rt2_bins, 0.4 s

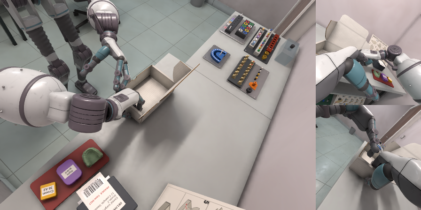R 737 -208 875, 16 18 -97, 4 98 19, 4, tips 22 50 151, 30 73 154, 6 74 154. L 601 -212 962, 20 -92 -35, -98 -16 -12, 119, tips 22 12 152, 30 -128 154, 6 -129 154. Base. Camera 926 -480 1498, -18 50 -85, 80 58 18

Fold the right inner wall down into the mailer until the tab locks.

0 128 128 128 128 128 128 255 128 128 128 128 128 128 128 128 128 136 115 122 93 144 142 1 128 128 128 128 128 128 128 128 128 128 128 128
